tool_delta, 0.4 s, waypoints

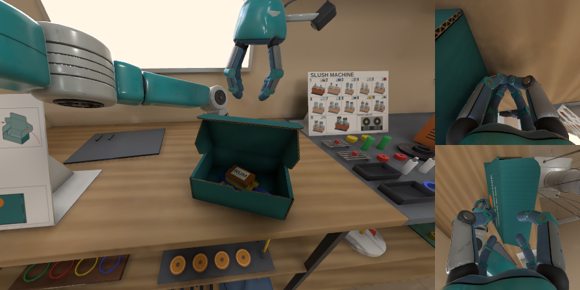R 67 63 297, 1 100 3, -88 3 -47, 50, tips 0 -33 121, 30 0 121, 0 30 121, -38 0 122. L 69 312 419, 40 92 -7, -41 25 88, 1, tips 0 7 123, 7 0 124, 0 -7 123, -8 0 124. Base. Head 19 32. Camera 1141, 0 54 84, 100 0 0

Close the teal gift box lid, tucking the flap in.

R482486507485514500521t500491501i512500502m500511502r496500501 L500500500500500500499t500497498i494500497m500505497r506500496 B500500500
